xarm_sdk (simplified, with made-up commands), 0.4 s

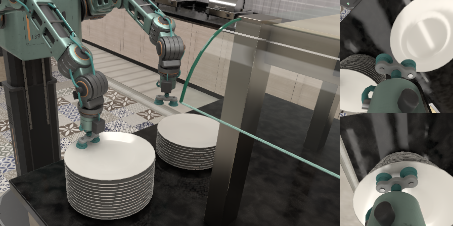R 655 -163 136, -10 -2 -99, -14 99 -1, 0. L 704 103 214, -4 5 -100, 77 64 0, 40. Camera 1382 -608 657, -61 66 -44, 70 71 8
right.set_servo_cartesian([655.4, -162.9, 135.7, -179.6, -5.7, -172.0])
right.set_gripper_position(0)
left.set_servo_cartesian([703.8, 103.2, 213.7, 179.8, -3.5, 129.7])
left.set_gripper_position(850)

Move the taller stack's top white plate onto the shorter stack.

right.set_servo_cartesian([658.2, -149.4, 158.4, -180.0, -5.0, -164.9])
left.set_servo_cartesian([704.2, 103.0, 213.8, 179.8, -3.5, 129.7])
